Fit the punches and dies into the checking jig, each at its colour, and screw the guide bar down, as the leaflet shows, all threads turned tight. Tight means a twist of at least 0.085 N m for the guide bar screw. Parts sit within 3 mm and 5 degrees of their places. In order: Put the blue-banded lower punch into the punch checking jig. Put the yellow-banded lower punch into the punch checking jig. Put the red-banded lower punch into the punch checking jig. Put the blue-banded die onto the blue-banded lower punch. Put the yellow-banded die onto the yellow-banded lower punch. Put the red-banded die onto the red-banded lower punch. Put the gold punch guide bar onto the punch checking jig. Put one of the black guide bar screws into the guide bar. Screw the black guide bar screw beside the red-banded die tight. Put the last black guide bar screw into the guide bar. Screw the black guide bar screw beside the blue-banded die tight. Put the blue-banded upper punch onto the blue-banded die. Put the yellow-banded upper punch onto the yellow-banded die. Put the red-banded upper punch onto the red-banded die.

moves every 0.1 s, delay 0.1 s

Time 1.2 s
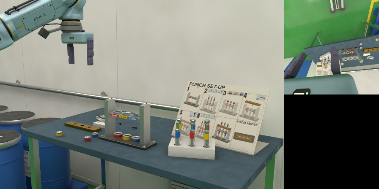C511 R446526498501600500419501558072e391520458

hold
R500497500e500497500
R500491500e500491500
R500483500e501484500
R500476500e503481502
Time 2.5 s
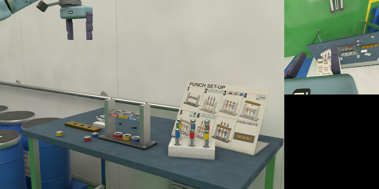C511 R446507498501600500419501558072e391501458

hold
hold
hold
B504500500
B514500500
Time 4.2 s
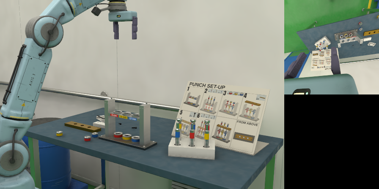C511 R479507544501600500419501558072e423501503

hold
hold
hold
hold
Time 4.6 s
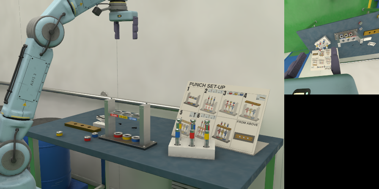C511 R479507544501600500419501558072e424501504

hold
R505506502501512500500
R509512503503525499500e494499504
R512516504503530499500e492499505
R514518505504530499500e496499503
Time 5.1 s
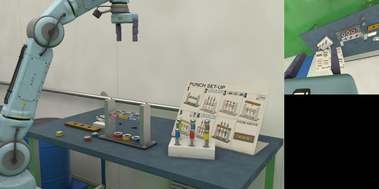C511 R481510545501600502430500572072e423501505

R519523505504531500500
R521527506504533500500
R523530507504535500500
R526534507505537500500
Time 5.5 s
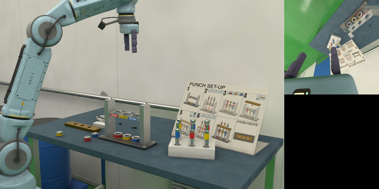C511 R488519547504600507470495595072e422501506

R530539509506540501500
R532541510507541502500
R533542510507542503500
R533542509507542504500
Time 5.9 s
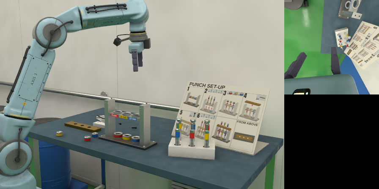C511 R503538552508599513535485592072e428504511

R533542509508542504500
R534543510508542505500
R533542510508542506500
R533542510509542506460
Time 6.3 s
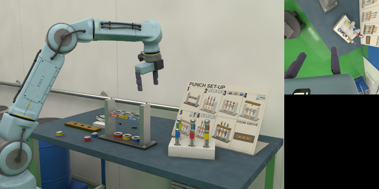C511 R515554556511598519579480558072e434508517

R532541509509541506460
R531540509509541507460
R529537508510541508468
R526533508511539508500
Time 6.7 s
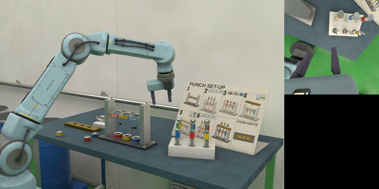C511 R531574561514596525599487491040e446520527

R522527506509532507500
R516521505506523505500
R508511503503513502500
R502503501
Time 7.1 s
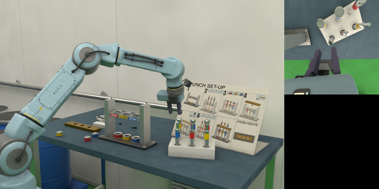C511 R539585563517594529586500450028e451526532

hold
hold
hold
hold
hold
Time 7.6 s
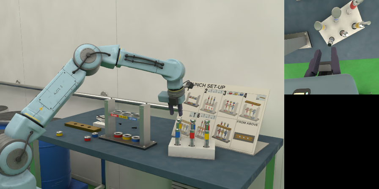C511 R539585563518594529586500449028e451526532

hold
R501509502
R502518505
R502521505
R501516503
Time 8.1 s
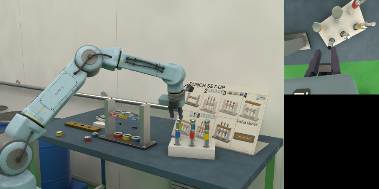C511 R540590565518594529586500449028e452527533

R500510501
R499506501
R499503500
hold
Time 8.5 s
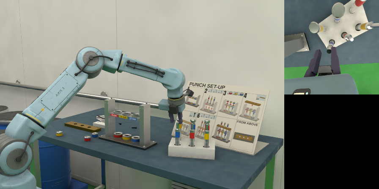C511 R540594565518594529586500449028e453529534

hold
R500500500501500500472
hold
hold
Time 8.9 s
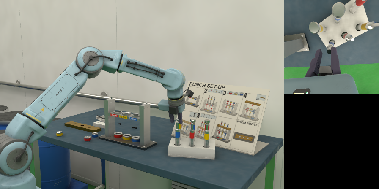C511 R540594565518594530586500449016e453529534

hold
hold
hold
hold
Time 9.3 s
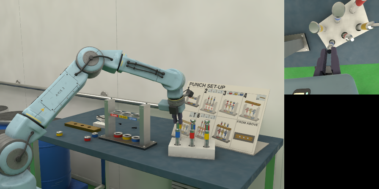C511 R540594565518594530586500449012e453529534

hold
R500489500
R501477500
R500464500500500500500
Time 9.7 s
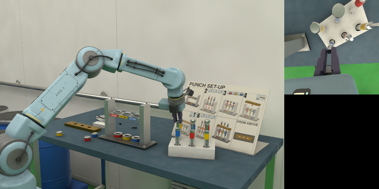C511 R540589565518594530586500449012e452528533

R498459500
R484459504500498500500
R468464508500497500500
R455470511500497500500
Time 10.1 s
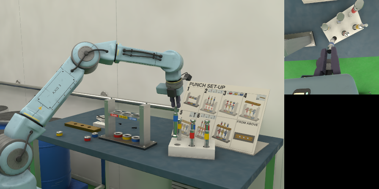C511 R533573567517594530587500451012e446521531

R451475511500497500500
R451479513500496501500
R450481515500496501500
R449484518500496500500
